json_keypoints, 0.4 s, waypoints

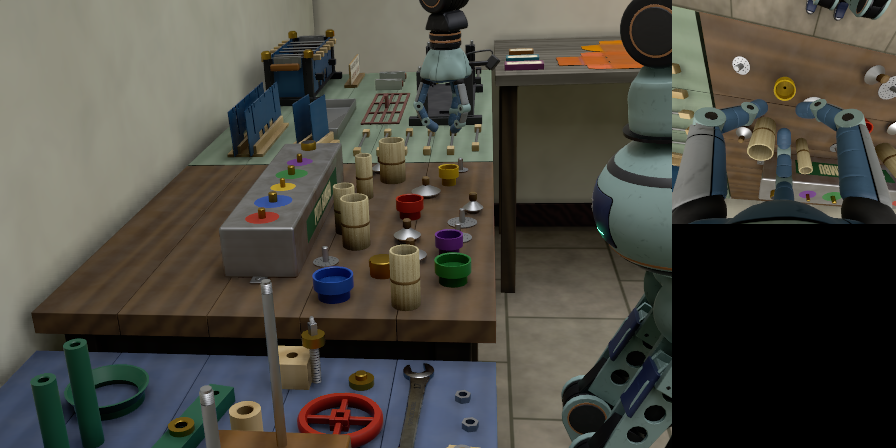R 336 -230 921, 0 0 -100, 33 94 0, 35, tips 0 -29 145, 21 12 144, -21 12 144. Base. Camera 252 1434 1352, 17 -92 -35, -98 -16 -6
{"arm": {"points": [335.6, -229.9, 1041.1, 326.5, -256.0, 921.1, 345.0, -203.8, 921.1], "thumb": [0.0, -29.5, 145.1], "index": [20.5, 12.0, 144.3], "middle": [-20.5, 12.0, 144.3]}, "base": [0.0, 0.0, 0.000]}

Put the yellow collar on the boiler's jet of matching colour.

{"arm": {"points": [333.3, -230.0, 1025.1, 322.2, -263.0, 905.1, 345.4, -197.4, 905.1], "thumb": [0.0, -33.2, 146.1], "index": [28.8, 16.2, 146.2], "middle": [-28.8, 16.2, 146.2]}, "base": [-0.8, 0.3, 0.000]}
